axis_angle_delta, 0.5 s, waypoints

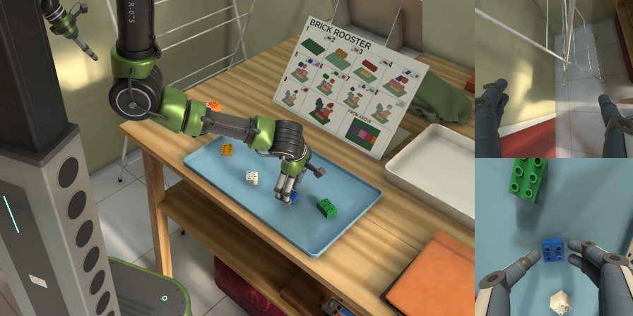R 254 -495 33, 0 0 -100, -97 24 0, 39, tips 0 -28 146, 12 28 147, -12 28 146. L 487 281 193, 66 10 -74, -42 -78 -47, 126, tips 0 75 145, 12 -74 147, -12 -74 147. Base. Camera -657 -661 951, 71 25 -66, 36 -93 4

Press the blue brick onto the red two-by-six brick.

right position: -0.1 0.0 -0.6; rotation: 0.18 0.12 -0.98 0.5; gripper: 1.4; thumb: 0.0 1.1 -0.2; index: 0.0 -0.9 -0.1; middle: 0.0 -0.8 0.0
left position: 0.0 0.0 0.0
base: 0.0 0.0 0.0
